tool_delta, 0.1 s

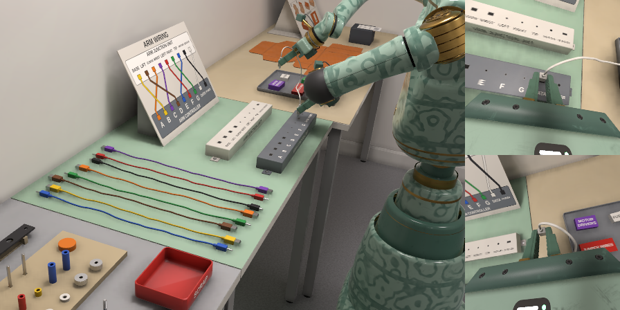R 220 571 1873, -66 70 26, 36 -1 93, 15. L 272 653 1653, -65 72 25, 36 1 93, 15. Base. Camera 729, 3 45 89, 100 -7 0

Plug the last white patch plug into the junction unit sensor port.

R500500500500500500485 L497504501499500501485
